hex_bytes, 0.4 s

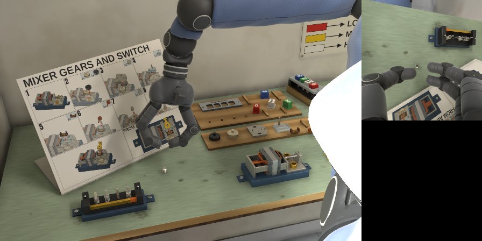R -70 578 883, -20 94 -28, -95 -25 -16, 20, tips 0 -22 158, 15 20 160, -15 20 160. Base. Camera 662, -2 50 87, 100 5 0

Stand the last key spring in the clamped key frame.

83381483BA23667605DE7800800800800800800800800800800800800
